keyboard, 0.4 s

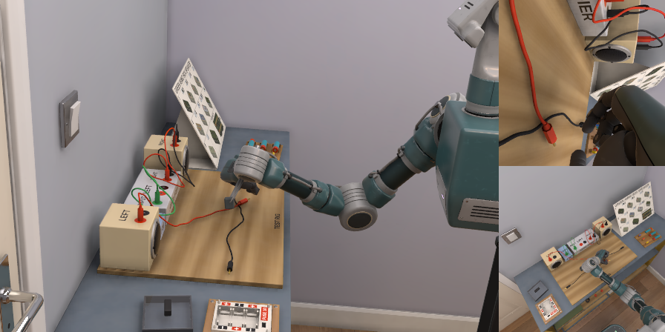R 36 718 1582, 43 68 60, -80 -3 61, 11, tips 18 29 106, 17 65 107, 6 43 74, -10 40 66, -21 39 59. Base. Camera 776, 2 38 92, 100 -6 0

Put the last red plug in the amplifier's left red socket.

> a2 f31 w1 i1 j1 thumb 0 -2 0 index 0 1 1 middle 1 1 0 ring -1 0 0
